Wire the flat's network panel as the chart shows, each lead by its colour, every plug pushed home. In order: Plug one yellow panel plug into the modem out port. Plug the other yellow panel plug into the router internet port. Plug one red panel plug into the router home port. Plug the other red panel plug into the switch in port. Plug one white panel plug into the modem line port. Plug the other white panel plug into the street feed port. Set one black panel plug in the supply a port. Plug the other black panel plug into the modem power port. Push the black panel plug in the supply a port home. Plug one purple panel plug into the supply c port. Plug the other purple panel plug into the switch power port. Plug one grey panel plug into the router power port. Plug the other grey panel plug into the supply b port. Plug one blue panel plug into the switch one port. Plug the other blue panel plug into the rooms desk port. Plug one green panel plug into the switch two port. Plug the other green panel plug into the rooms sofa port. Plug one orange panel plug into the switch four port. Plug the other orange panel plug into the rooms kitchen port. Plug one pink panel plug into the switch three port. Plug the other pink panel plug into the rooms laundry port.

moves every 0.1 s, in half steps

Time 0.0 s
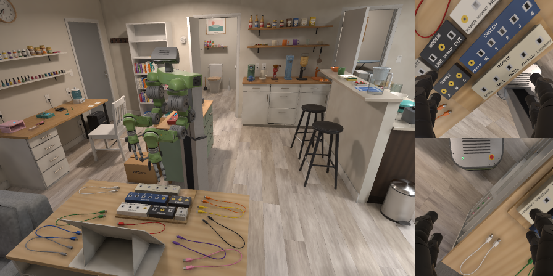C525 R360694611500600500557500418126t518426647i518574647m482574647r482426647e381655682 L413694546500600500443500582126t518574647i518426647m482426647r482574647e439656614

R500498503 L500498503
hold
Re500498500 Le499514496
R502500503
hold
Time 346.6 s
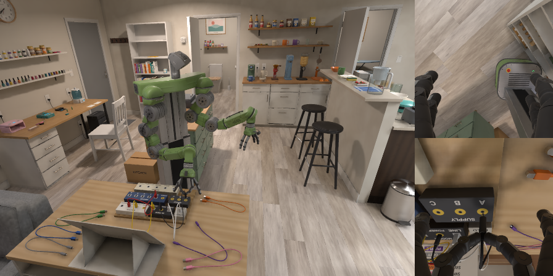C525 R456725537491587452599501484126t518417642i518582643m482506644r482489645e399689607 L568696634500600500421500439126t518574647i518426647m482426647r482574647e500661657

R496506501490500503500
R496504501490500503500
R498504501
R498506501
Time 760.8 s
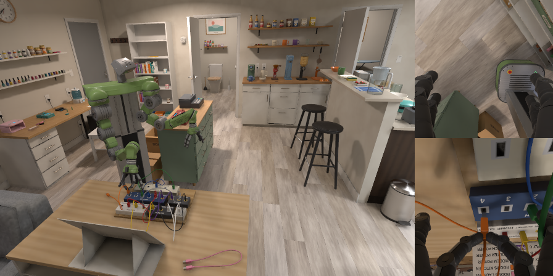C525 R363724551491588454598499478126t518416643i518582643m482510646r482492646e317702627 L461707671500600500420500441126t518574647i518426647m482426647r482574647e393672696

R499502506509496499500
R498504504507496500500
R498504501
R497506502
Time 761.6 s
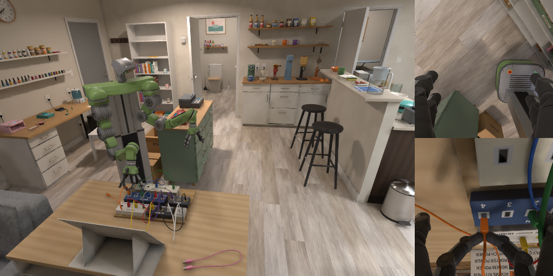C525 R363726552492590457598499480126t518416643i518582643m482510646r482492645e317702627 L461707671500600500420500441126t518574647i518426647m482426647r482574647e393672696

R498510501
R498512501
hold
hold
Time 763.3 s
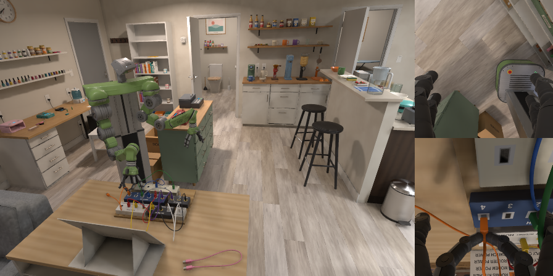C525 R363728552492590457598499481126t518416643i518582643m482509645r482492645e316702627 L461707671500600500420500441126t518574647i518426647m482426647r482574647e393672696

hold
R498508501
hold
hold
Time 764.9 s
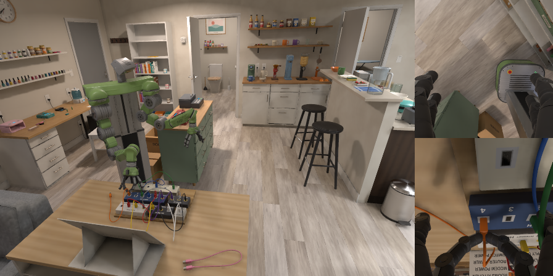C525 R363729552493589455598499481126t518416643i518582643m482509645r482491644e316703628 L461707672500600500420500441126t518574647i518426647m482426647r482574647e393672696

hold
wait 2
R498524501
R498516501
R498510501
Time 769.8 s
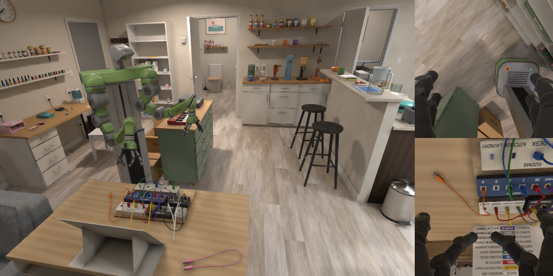C525 R364685562493590458598500482126t518416643i518582643m482518647r482482646e318671628 L461683671500600500420500440126t518574647i518426647m482426647r482574647e393648696

R498458501e500456500 L498456501e502458499
R498468501e498464501 L498468501e499466498
R498484501e498480501 L498484501e500484500
hold
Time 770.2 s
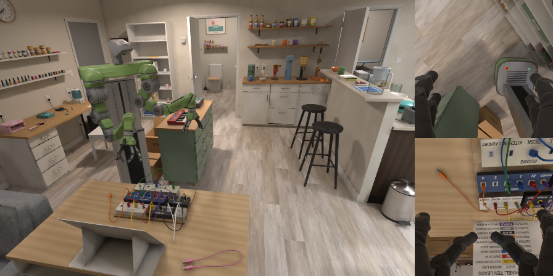C525 R364679562493590458598500482126t518416643i518582643m482518647r482482646e318664628 L461676671500600500420500441126t518574647i518426647m482426647r482574647e393641696

hold
hold
hold
R496498501 B501501500
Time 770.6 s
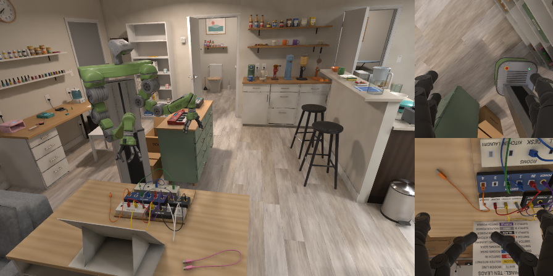C525 R364679562493590458598500482126t518416643i518582643m482518647r482482646e318664628 L461677671500600500420500441126t518574647i518426647m482426647r482574647e393641696

B507504500
R498498501 B517508500
B528513500
B537518500
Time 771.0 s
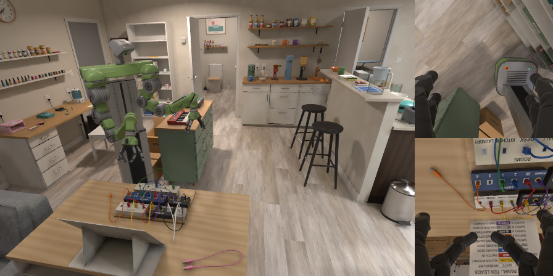C525 R370678558493590457598499482126t518416643i518582643m482518647r482482646e324664625 L467676668501600500420500441126t518574647i518426647m482426647r482574647e399641693

L510506493 B544523499
B550526499
B554527500
B557528500
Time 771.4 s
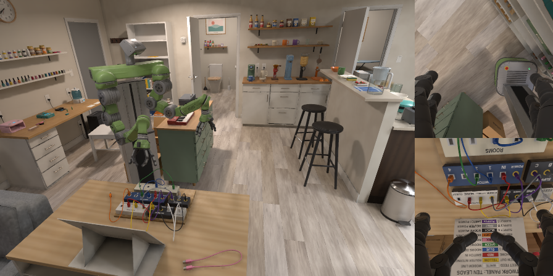C525 R393679547493590458598500482126t518416643i518582643m482518647r482482646e344664615 L490677657500600500420500441126t518574647i518426647m482426647r482574647e419641683

B557528500
B555528499
B552526500
B546523500
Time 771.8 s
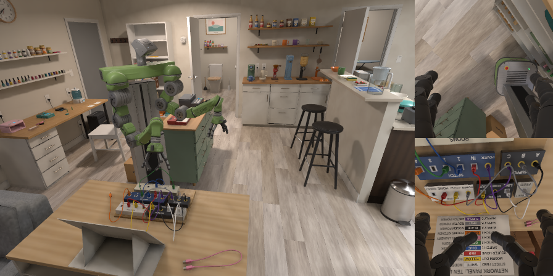C525 R415679535492590458598500482126t518416643i518582643m482518647r482482646e366664604 L512677645500600500419500441126t518574647i518426647m482426647r482574647e442641671

B540520500
B531516500
B522511500
B511505500
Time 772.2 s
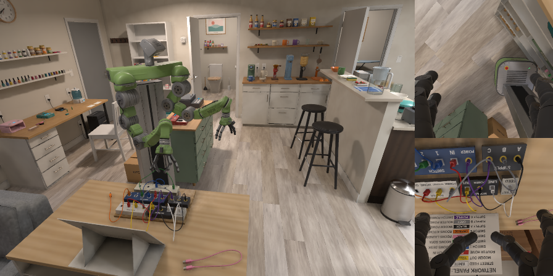C525 R428679530492590458598500482126t518416643i518582643m482518647r482482646e380664597 L524677639499600500419500441126t518574647i518426647m482426647r482574647e455641664

hold
hold
hold
hold
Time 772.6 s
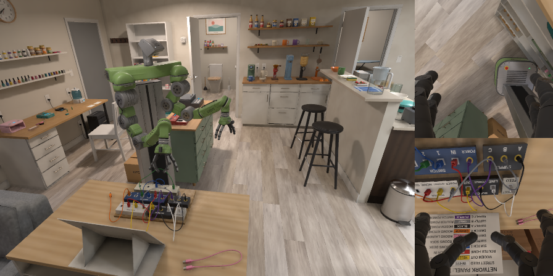C525 R426679530493590458598499482126t518416643i518582643m482518647r482482646e380664597 L523676640500600500419500441126t518574647i518426647m482426647r482574647e456641664

hold
hold
hold
hold
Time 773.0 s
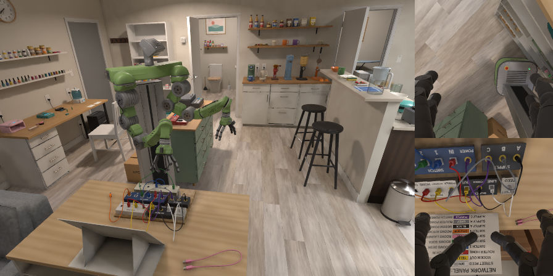C525 R427679529492590458598500482126t518416643i518582643m482518647r482482646e381664596 L524677639500600500419500441126t518574647i518426647m482426647r482574647e456641664

hold
R487482502499496498500
R477470502499490498500
R452466505497482500500
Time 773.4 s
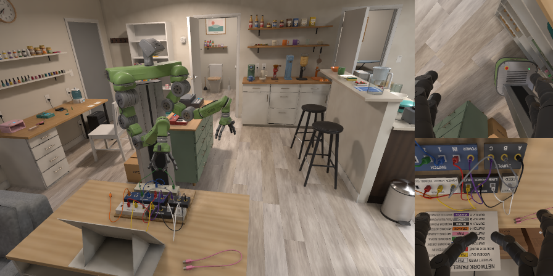C525 R424675530495590457599499486126t518416643i518582643m482518647r482482646e380663597 L524676639500600500419500441126t518574647i518426647m482426647r482574647e456641664

R426472506497474502500
R398480509497472502500
R378490511497472502500
R369502513499474506500
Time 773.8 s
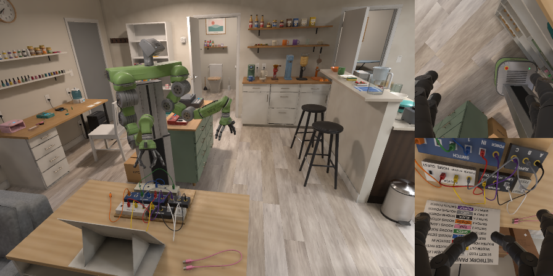C525 R403672531503589454600499507126t518416643i518582643m482518647r482482646e368666605 L524676639500600500419500441126t518574647i518426647m482426647r482574647e456641664

R371512512499476508500
R373520512501480509500
R374524514503482510500
R374528516505484511500 L500500500
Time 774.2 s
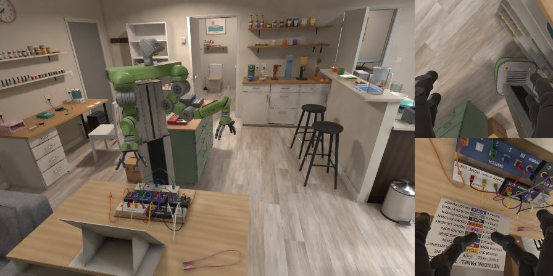C525 R377676534505590456598505522126t518416643i518582643m482518647r482482646e362670617 L524676639500600500419500441126t518574647i518426647m482426647r482574647e456641664

R376532515507484513500
R377538517510486515500
R378542519512488516500
R379548520517490517500
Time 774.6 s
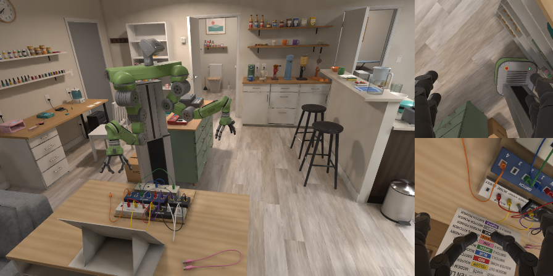C525 R353683537501593462594512532126t518416643i518582643m482518647r482482646e367671621 L524676639500600500419500441126t518574647i518426647m482426647r482574647e456641664

R384554519522490521500
R389562523529492523500
R395568526537494525500
R412576528550496528500
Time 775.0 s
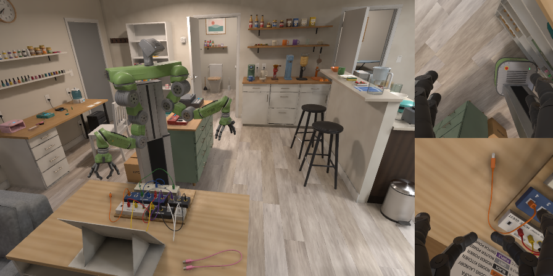C525 R330696543489598483589517541126t518416643i518582643m482518647r482482646e367672615 L524676639500600500419500441126t518574647i518426647m482426647r482574647e456641664

R433582526560498533500
R459582522566500534500
R483576517568504530500
R501562512563504526500
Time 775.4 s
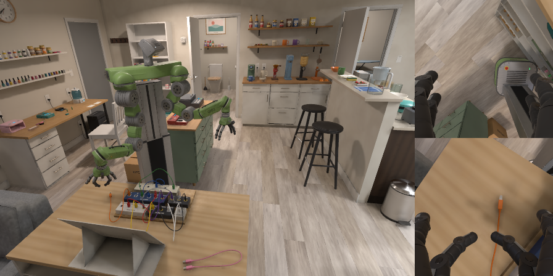C525 R323713548469591528586515548126t518416643i518582643m482518647r482482646e363673605 L523676639500600500419500441126t518574647i518426647m482426647r482574647e456641664

R512550506557504521500
R515544504552504517500
R517542503549506514500
R517540503547504513500
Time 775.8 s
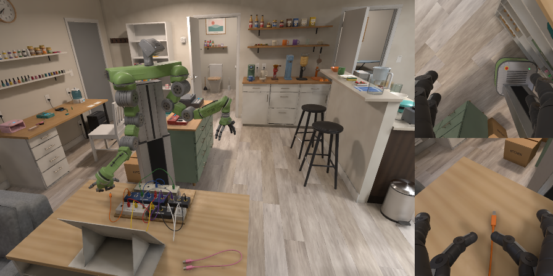C525 R325721549460570560587507549126t518416643i518582643m482518647r482482646e361663589 L524676639500600500419500441126t518574647i518426647m482426647r482574647e456641664

R514536502543504511500
R511532502537504508500e495472407
R508528501525504504500e495480427
R505526504514502502500
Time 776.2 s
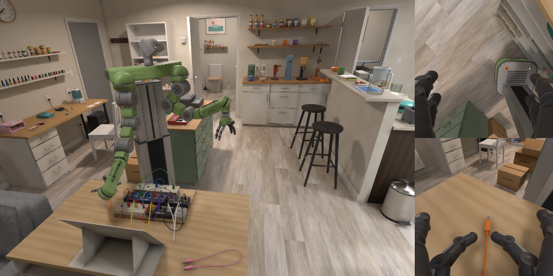C525 R328727549458551575588501548126t518416643i518582643m482518647r482482646e360657571 L523676639500600500419500441126t518574647i518426647m482426647r482574647e456641664

hold
R501504504502500499500
hold
hold
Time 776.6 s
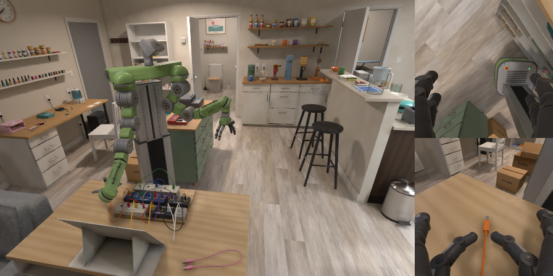C525 R328728550458550576588500548126t518416643i518582643m482518647r482482646e360658568 L523676639500600500419500441126t518574647i518426647m482426647r482574647e456641664

hold
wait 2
R501500502
hold
hold
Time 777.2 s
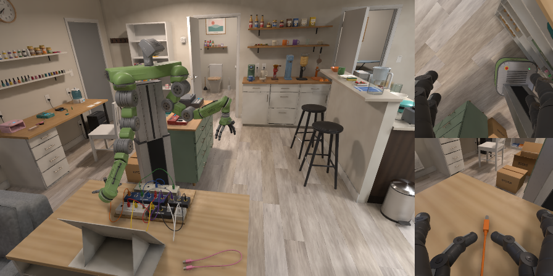C525 R328728550458550576588500548126t518416643i518582643m482518647r482482646e360658568 L523676639500600500419500441126t518574647i518426647m482426647r482574647e456641664

hold
R495510511500504500500
R489520523500508500500e490502500
R484532533500514500500e484504502
R482540537499516498500e482510503
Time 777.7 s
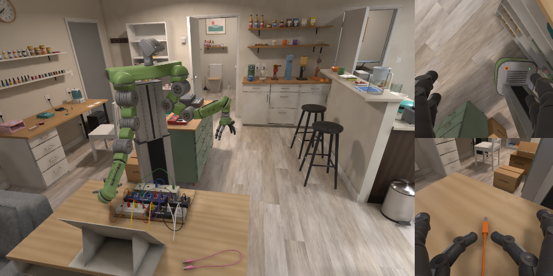C525 R326732553462550578590500543126t518416643i518582643m482518647r482482646e359658568 L524676639500600500419500441126t518574647i518426647m482426647r482574647e456641664

R488544528499512498500
R495538513
R498530501498500501500
R500522500
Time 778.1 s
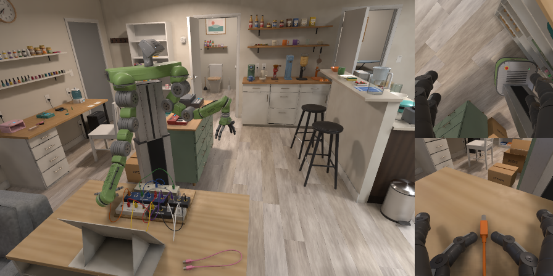C525 R325740557467550580592500538126t518416643i518582643m482518647r482482646e356661566 L523676639500600500419500441126t518574647i518426647m482426647r482574647e456641664

R501512502
hold
hold
R500502503r500500501
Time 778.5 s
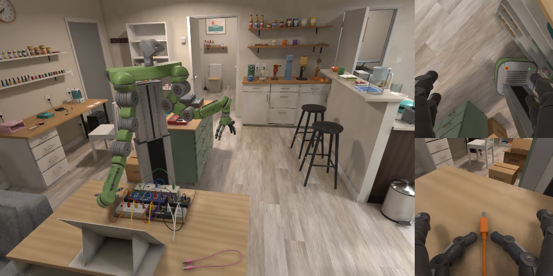C525 R325742557466550580592500539126t518416643i518582643m482518646r482482646e356661565 L524677639500600500419500441126t518574647i518426647m482426647r482574647e456641664

Rm500491501r500509501
Rm500482497r500518498
Rr500516497
Rm500491498r500507499
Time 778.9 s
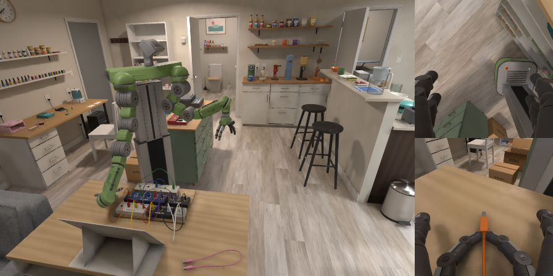C525 R325741556466550580592500539126t518416643i518582643m482509647r482490647e356661565 L524677639500600500419500441126t518574647i518426647m482426647r482574647e456641664

Rm499494499r497501500
Rm499495499r497499501
Rm498496499r496498501
Rm498497499r496497501
Rm499498500r496496502
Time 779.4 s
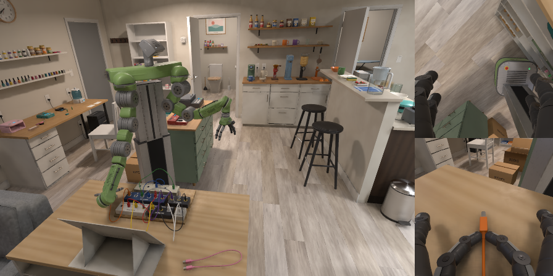C525 R325741556466550580592500539126t518416643i518582643m482509648r482489648e356661565 L524677639500600500419500441126t518574647i518426647m482426647r482574647e456641664

Rm499500501r495495502
Rm499501501r495494502
Rm499503501r495492502
Rm499505502r495491503
Rm500487492r500513495
Rm500485491r500519490
Rm500486492
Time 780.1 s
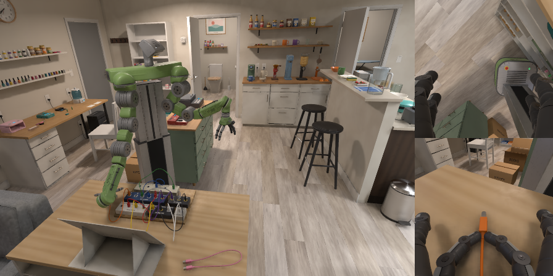C525 R325741556466550580592500539126t518416643i518582643m482507646r482489647e356661565 L524677639500600500419500441126t518574647i518426647m482426647r482574647e456641664

Rm500489494r500517491
hold
Rr499516492
Rr499515493
Rr499515493
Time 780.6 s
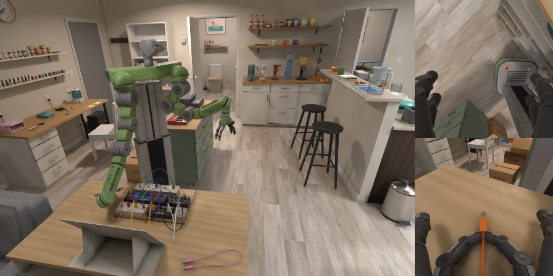C525 R325742557466550580592500539126t518416643i518582643m482508645r482490646e356661565 L523676639500600500419500441126t518574647i518426647m482426647r482574647e456641664

Rr499515493
Rr499515493
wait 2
R502490503497500502500
R502476503494498509500
R504466502488496521500
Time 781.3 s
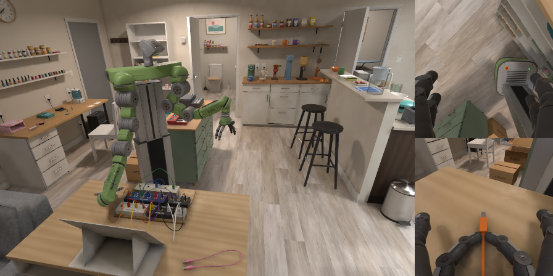C525 R325740557465551578592504539126t518416643i518582643m482508645r482490646e357661568 L523676639500600500419500441126t518574647i518426647m482426647r482574647e456641664

R506464501480494534500
R506460498474490546500
R505454497470486551500
R504452492468484555500e527508565
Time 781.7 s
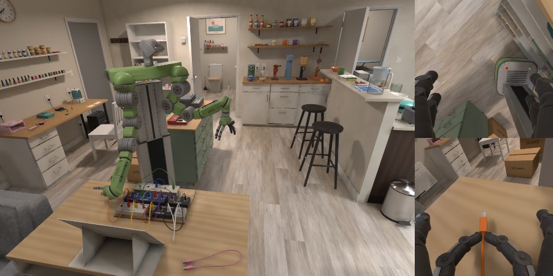C525 R326732555445551566583536542126t518416643i518582643m482508645r482490646e363662581 L523676639500600500419500441126t518574647i518426647m482426647r482574647e456641664

R503454488466482556500e522510558
R503456483467478553500e517510552
R502456482468474552500e514510547
R500454480467472550500
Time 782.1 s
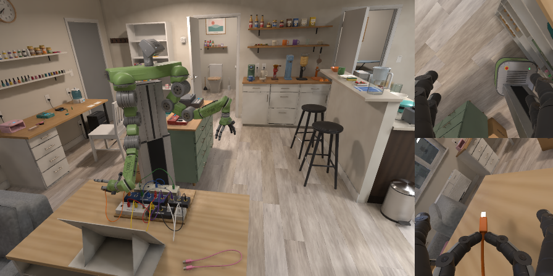C525 R326722551419539544556573539126t518416643i518582643m482508645r482490646e367664592 L524676639500600500419500441126t518574647i518426647m482426647r482574647e456641664

R502452479467470550500
R505450479468466548500
R508446480470460544500
R518440480470454537500
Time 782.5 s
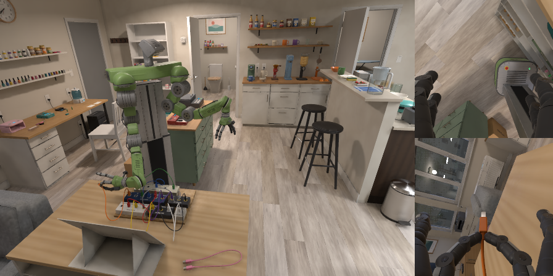C525 R326711546403516516520594528126t518416643i518582643m482508645r482490646e367666601 L524676639500600500419500441126t518574647i518426647m482426647r482574647e456641664

R530434483470450527500
R549432497472450505500
R566432509476450483500
R576446524480460462500
